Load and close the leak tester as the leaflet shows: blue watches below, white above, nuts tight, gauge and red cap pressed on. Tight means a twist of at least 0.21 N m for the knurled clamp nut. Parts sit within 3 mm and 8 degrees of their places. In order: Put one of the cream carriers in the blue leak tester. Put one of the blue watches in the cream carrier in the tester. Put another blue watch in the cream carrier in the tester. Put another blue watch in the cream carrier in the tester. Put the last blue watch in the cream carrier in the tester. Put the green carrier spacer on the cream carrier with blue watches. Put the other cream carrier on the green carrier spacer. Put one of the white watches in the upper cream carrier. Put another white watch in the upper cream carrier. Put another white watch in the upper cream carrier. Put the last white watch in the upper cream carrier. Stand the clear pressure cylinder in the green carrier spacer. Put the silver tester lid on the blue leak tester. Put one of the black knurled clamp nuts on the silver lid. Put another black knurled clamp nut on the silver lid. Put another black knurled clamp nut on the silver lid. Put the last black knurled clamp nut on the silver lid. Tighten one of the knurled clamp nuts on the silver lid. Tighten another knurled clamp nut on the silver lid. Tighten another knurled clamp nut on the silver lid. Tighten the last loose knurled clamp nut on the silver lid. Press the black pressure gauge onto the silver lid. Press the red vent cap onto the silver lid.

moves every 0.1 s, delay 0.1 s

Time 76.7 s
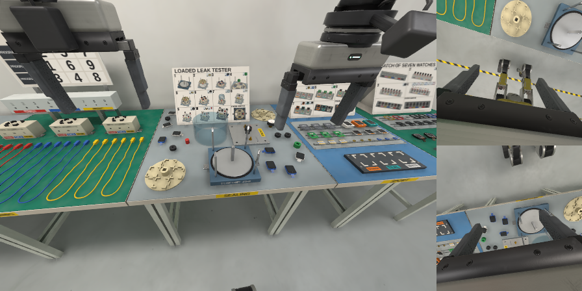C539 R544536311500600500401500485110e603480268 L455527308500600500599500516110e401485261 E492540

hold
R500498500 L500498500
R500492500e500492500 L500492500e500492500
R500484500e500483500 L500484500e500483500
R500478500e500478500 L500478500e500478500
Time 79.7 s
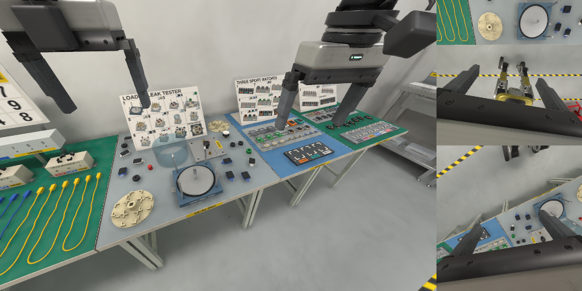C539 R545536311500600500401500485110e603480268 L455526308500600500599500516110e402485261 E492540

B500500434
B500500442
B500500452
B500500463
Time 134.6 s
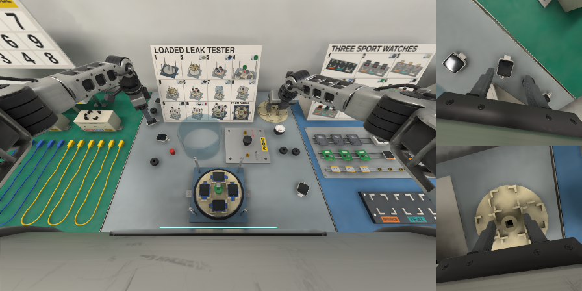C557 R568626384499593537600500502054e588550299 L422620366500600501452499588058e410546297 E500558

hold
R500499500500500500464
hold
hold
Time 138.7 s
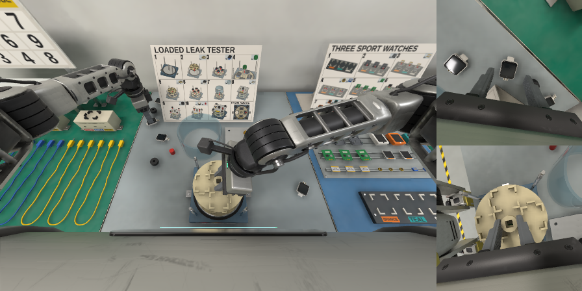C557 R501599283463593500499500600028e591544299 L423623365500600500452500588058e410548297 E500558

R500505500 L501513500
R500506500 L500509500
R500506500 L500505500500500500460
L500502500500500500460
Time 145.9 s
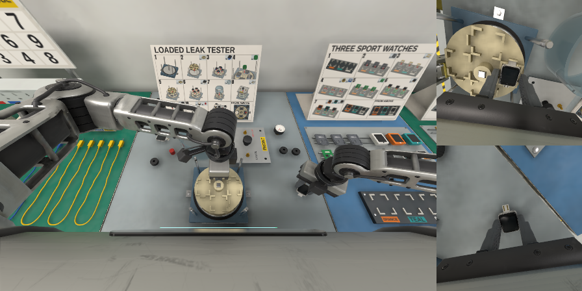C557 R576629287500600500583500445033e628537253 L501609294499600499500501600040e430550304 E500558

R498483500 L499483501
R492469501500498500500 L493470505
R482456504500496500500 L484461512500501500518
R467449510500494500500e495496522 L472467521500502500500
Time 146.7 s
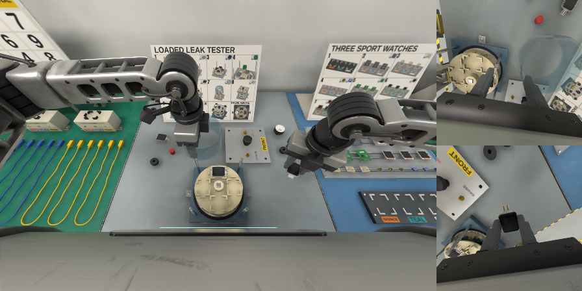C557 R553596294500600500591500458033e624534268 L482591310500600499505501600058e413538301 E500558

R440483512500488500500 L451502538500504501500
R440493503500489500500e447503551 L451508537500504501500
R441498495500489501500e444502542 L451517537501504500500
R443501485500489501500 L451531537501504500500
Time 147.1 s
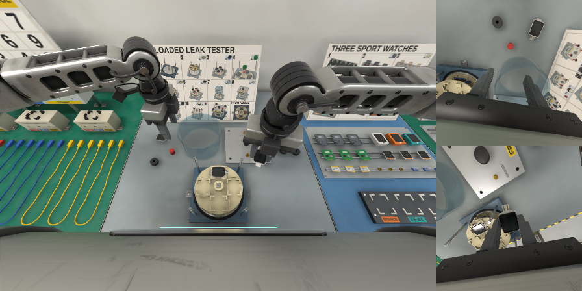C557 R527590298500600500597500474033e602536294 L460593326500600499511501599058e399536292 E500558

R443501478500489501500 L454542536500504500500
R444503475500489500500 L461547530500503500500
R446508474500489500500 L471545523501503500500
R455520479500491501500 L483535514
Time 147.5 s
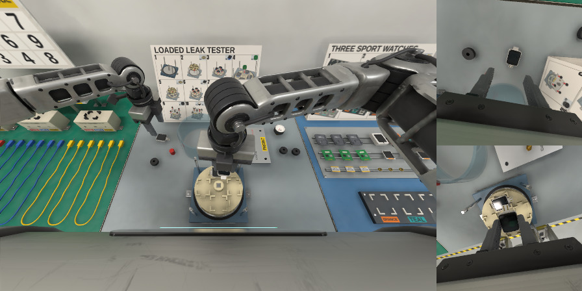C557 R502591288501600500600499491033e575538307 L441611340500600499516501599058e395541287 E500558

R466530487500494501500 L494523506
R481528494500496501500 L500511501
R493520498
R499511500
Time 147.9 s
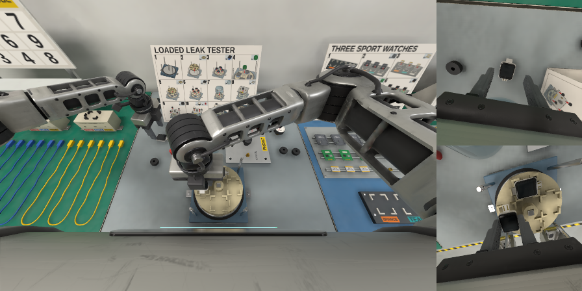C557 R490602283500600500600500499033e558545308 L438620343500600500517500599058e396545288 E500558

L501500500
hold
R500500500
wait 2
R500504500 L503503498
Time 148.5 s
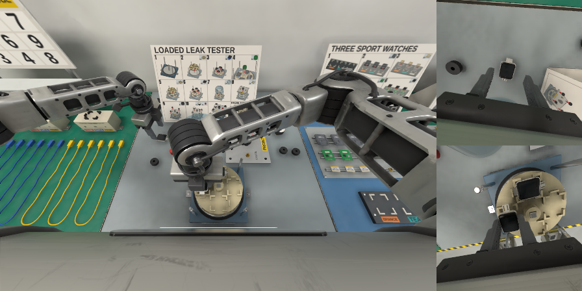C557 R490604283500600500600500499033e558546307 L438620343500600500517500599058e396545288 E500558

R501508500500499500500 L505507497
R501510500 L504511497
R500509500 L502514498
R500507500 L500515499
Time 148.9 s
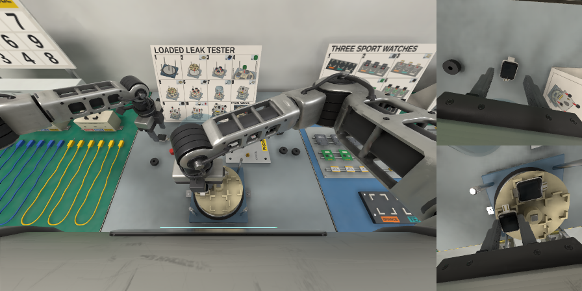C557 R490607283500600500600500500033e558548307 L440623342500600500517500599058e397546288 E500558

R500506500 L500514500
R500505500 L500509500
R500503500 L500504500500500500460
L500501500500500500460
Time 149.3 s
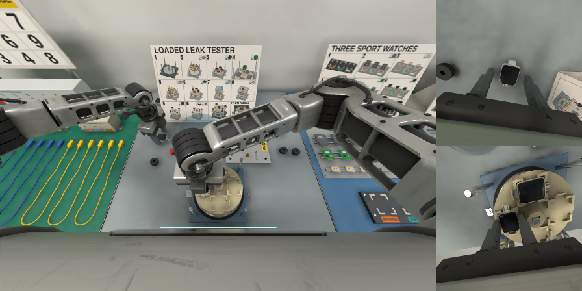C557 R490609283500600500600500500033e558549307 L440628342500600500517500599058e398549288 E500558

L500500500500500500460
L500500500500500500490
L500500500500500500490
L500500500500500500490
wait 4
R500501500500500500510
R500501500500500500507
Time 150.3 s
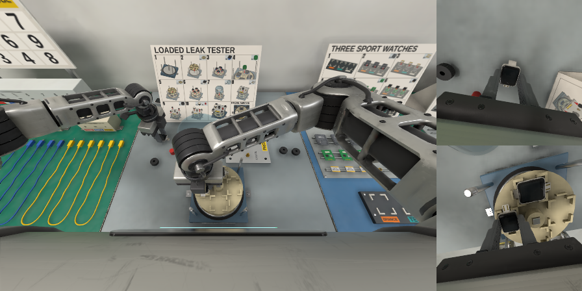C557 R490609283500600500600500500033e558549307 L440629342500600500517500599033e398549288 E500558

hold
hold
R500497500 L500496500
R500490500 L500488500
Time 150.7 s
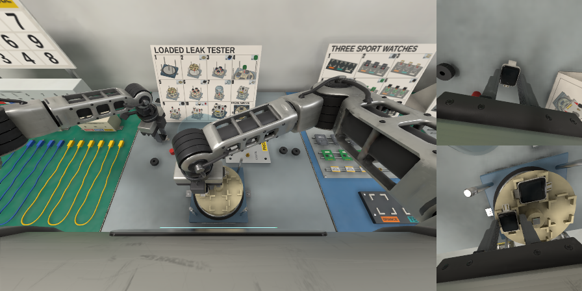C557 R490609283500600500600500500040e558549307 L440629342500600500517500599033e398549288 E500558

R503478502500499500500 L504475497500502500500
R509464505500497500500 L511460491500506500500e492480500
R520458510500495500500 L521450483500512500500
R534461516500491500500 L534446473499519500500
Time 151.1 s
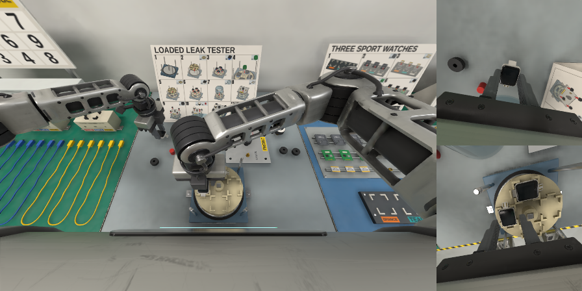C557 R492600284500600500600500502040e560544308 L442618340500600501521500598033e396544288 E500558

R545472521500488500500 L543447465499523500500
R550485523500487499500 L548451462499526500500
R552494524500486499500 L549463461499527500500
R552498525500486500500 L549478460499527501500
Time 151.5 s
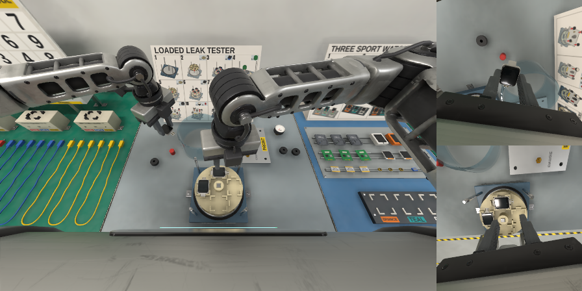C557 R509588292500600500598500518040e580535306 L459595326500600501552499586033e396536290 E500558

R553500525500486500500 L550490460500526500500
R553500526500485499500 L550497461500526500500
R552500526500485499500 L549500461499527500500
R552500525500486500500 L549500461499527500500e547501521
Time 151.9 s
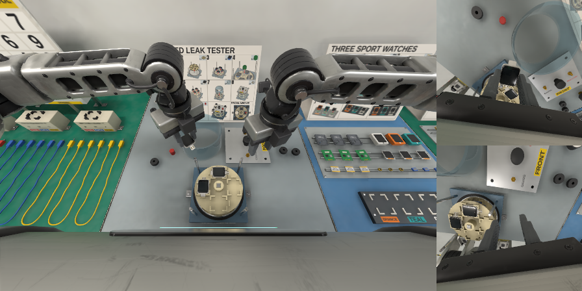C557 R533587304500600500592500539040e604533293 L481589309499600501581500558033e410535300 E500558

R553500525500486500500 L549502461499526500500e552499519
R553500525500485500500 L549504462500526499500e556503514
R551500524500486500500 L543513466500523499500
R547499523501487499500 L535526472500519499500
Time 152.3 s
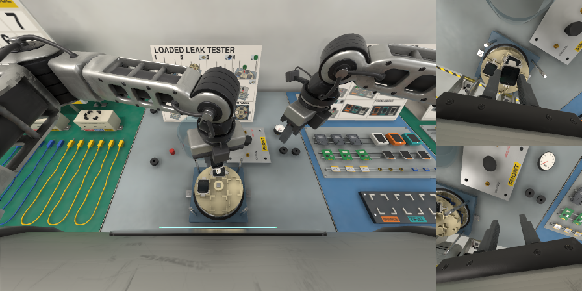C557 R556587315499600499581501558040e618530278 L502589292499600500598501521033e433535308 E500558

R537500518500489499500 L523532481500513500500
R524500512500493499500 L512526491500506500500
R513500506500496500500 L504516497500502499500
R505500502
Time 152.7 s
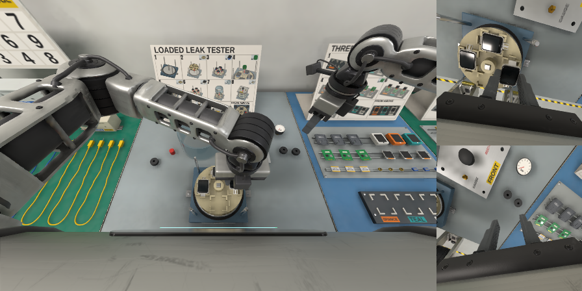C557 R572587323500600499571500570040e622529271 L513601283499600501600501501033e446542308 E500558

hold
hold
hold
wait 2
L499502500
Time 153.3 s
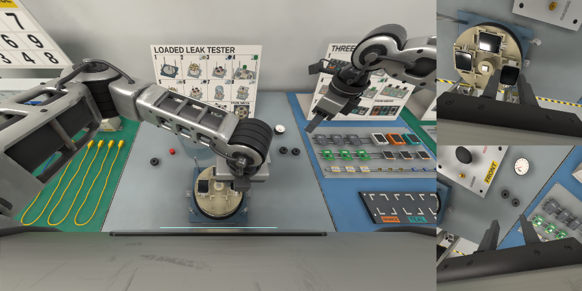C557 R574587323500600500570500571040e623529271 L514603283500600501600500500033e446543308 E500558

L499505499499500500500
L499507498
L500507499
L500508500
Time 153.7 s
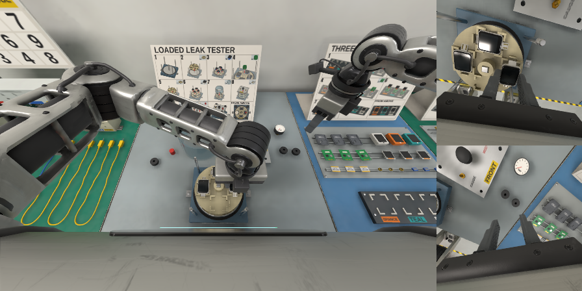C557 R574587323500600500570500571040e623529271 L513605282500600500600500500033e446544308 E500558

L500509500
L500508500
L500506500
L500504500
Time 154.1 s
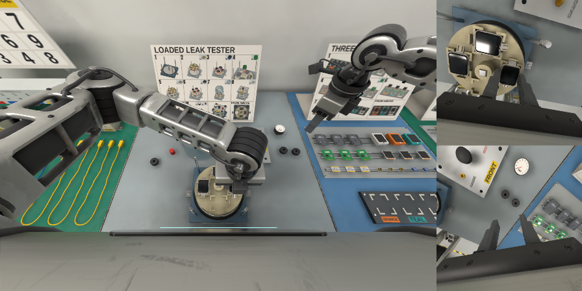C557 R574587323500600500570500571040e623529271 L513608283500600500600500500033e446546307 E500558

L500503500
hold
hold
L500501500500500500510
L500501500500500500507
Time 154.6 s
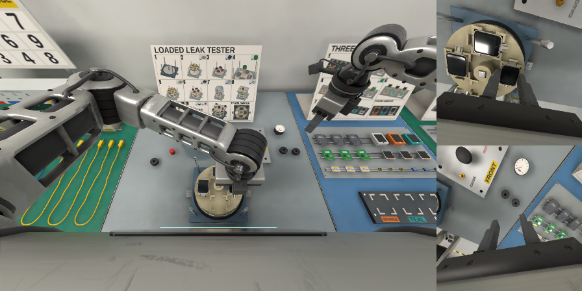C557 R574587323500600500570500571040e623529271 L513609283500600500600500500033e446546307 E500558

hold
hold
L500496500
L500488500
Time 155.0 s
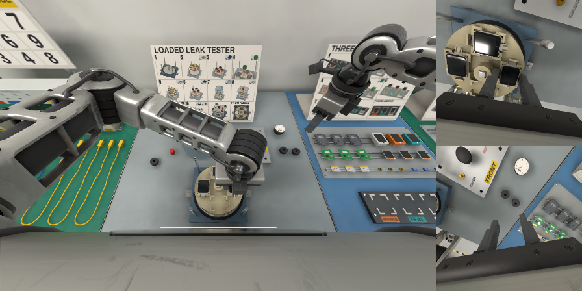C557 R574587323500600500570500571040e623529271 L513609283500600500600500500040e446546307 E500558

L500474500
L500458500
L500448500
L500446500
